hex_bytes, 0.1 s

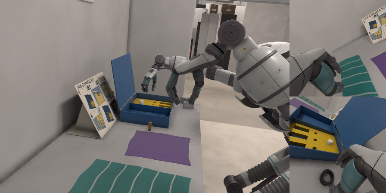R 79 516 2033, -3 100 -3, -66 -4 -75, 70, tips 21 13 153, 33 103 155, 9 104 155. L 155 241 860, 0 100 0, 100 0 0, 29, tips 22 -33 154, 34 -82 155, 9 -82 155. Base. Camera 598, 2 27 96, 100 -8 0

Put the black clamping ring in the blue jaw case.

7FE7F580E800800800695800800800800800800800800800800800800800800800C2F800800800800800800800800800800800800
